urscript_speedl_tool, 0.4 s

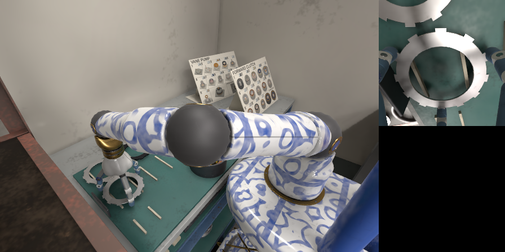R -228 522 431, -1 100 0, 100 1 8, 134, tips 0 -76 147, 64 37 147, -65 37 147. Base. Camera 562, 0 54 84, 100 1 0

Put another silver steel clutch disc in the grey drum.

speedl(in_tool([0.035, 0.102, -0.058, 0.00, 0.00, 0.00]), a=5)
rq_move(41)
set_thumb([0.000, 0.000, 0.000])
set_index([0.000, 0.000, 0.000])
set_middle([0.000, 0.000, 0.000])
set_base([0.000, 0.000, 0.000])
